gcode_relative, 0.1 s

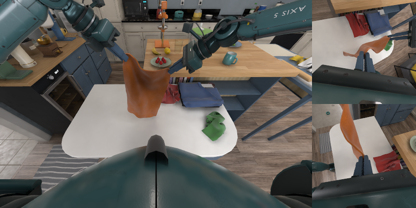R 507 -65 1163, 24 66 -71, 97 -15 19, 3. L 491 121 1224, 32 -46 -83, -56 -80 23, 5. Base. Head 0 49. Camera 108 0 1400, 66 0 -75, 0 -100 0

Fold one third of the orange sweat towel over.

T1 G91 G1 X-0.5 Y-2.2 Z3.4 A-1.9 B-0.6 C-0.3 S6.0
T2 G91 G1 X1.1 Y0.1 Z-0.7 A0.1 B-0.4 C-0.7 S6.7
